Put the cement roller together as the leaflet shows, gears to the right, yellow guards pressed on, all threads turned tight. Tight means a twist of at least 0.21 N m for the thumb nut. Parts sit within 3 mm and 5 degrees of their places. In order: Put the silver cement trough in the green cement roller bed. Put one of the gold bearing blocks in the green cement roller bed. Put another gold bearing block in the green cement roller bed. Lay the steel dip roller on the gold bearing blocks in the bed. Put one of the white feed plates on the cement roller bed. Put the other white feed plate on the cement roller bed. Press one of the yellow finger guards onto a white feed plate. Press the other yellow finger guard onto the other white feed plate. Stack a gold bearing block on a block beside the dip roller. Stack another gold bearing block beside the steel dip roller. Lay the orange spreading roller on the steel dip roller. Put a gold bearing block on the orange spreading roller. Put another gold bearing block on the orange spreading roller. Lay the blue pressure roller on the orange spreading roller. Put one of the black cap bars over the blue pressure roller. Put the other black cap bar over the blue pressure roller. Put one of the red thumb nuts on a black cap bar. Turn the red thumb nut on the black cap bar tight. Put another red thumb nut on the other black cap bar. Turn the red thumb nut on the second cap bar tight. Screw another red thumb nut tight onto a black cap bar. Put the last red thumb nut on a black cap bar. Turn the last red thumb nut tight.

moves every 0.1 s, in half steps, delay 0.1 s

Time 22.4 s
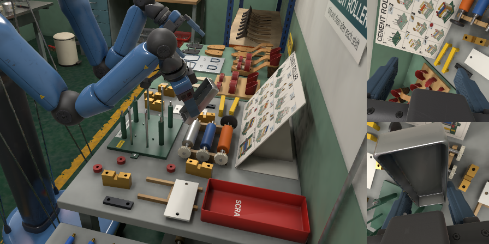C532 R507609445535590526517521404057e422605428 L513584510576562482436577498094e426615528

R451498553537560521500
R449496558538560523500
R448496560536558523500
R446498562536558525500
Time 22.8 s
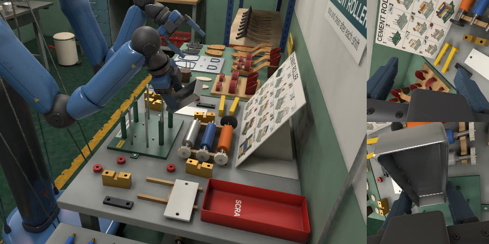C532 R498608455535587534474544414057e416608431 L513584510576562482436577498094e426615528

R442498565536558529500
R438500565535556531500
R438504563531552534500
R447510552525544533500
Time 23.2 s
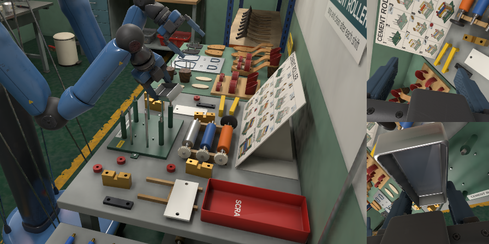C532 R485608469533585542432552448057e407612434 L513584510576562482436577498094e426615528

R457514538520536527500
R469520523515530524500
R479528511511526523500
R488548504512528527500
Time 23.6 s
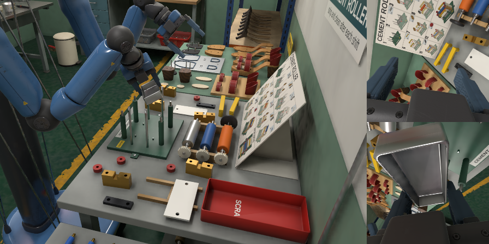C532 R474613478526585546409538482057e400615435 L512584510576562481436577498094e426615528

R496568501515534532500
R504588497515538536500
R508598497513540537500
R508580497510532529500
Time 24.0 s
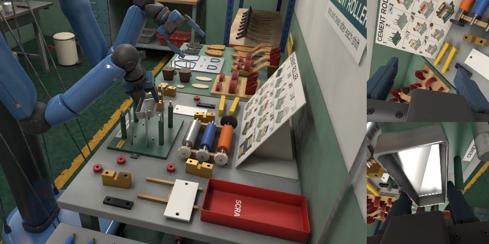C532 R473627479518585549402517506057e396616433 L512584510576562482436577498094e426615528

R504554497507520519500
R502528500503510508500
R500506500500504502500
hold
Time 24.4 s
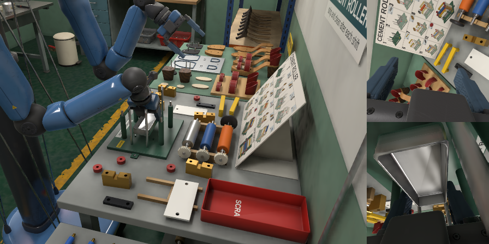C532 R475640478513585551403500524057e393617432 L513584510576562482436577498094e426615528

hold
hold
hold
R500516498
R500534498
